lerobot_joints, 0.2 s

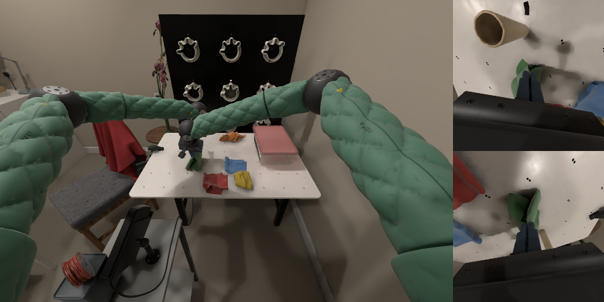R joints 101 5 -117 88 -102 56 -86, 834 209 100, 38 10 -92, 4 99 13, 2. L joints 98 29 -115 77 -82 78 43, 930 207 97, -3 13 -99, -4 -99 -13, 2. Torso joints 643. Base. Head 2 36. Camera 155 8 637, 80 3 -60, 4 -100 0
{"right_j1.pos": 101.3, "right_j2.pos": 4.7, "right_j3.pos": -116.7, "right_j4.pos": 87.5, "right_j5.pos": -102.1, "right_j6.pos": 56.4, "right_j7.pos": -86.4, "right_grip.pos": 2, "left_j1.pos": 98.1, "left_j2.pos": 29.5, "left_j3.pos": -114.9, "left_j4.pos": 76.8, "left_j5.pos": -82.5, "left_j6.pos": 77.8, "left_j7.pos": 42.7, "left_grip.pos": 2, "t1.pos": 643.1, "forward.pos": 0.0, "left.pos": 0.0, "turn_left.pos": 0.0, "pan.pos": 2.0, "tilt.pos": 36.1}

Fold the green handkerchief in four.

{"right_j1.pos": 100.2, "right_j2.pos": 8.3, "right_j3.pos": -116.8, "right_j4.pos": 90.4, "right_j5.pos": -104.7, "right_j6.pos": 52.9, "right_j7.pos": -84.8, "right_grip.pos": 1, "left_j1.pos": 97.9, "left_j2.pos": 26.4, "left_j3.pos": -116.4, "left_j4.pos": 76.1, "left_j5.pos": -83.6, "left_j6.pos": 78.5, "left_j7.pos": 45.3, "left_grip.pos": 3, "t1.pos": 643.3, "forward.pos": 0.0, "left.pos": 0.0, "turn_left.pos": 0.0, "pan.pos": 1.9, "tilt.pos": 36.0}
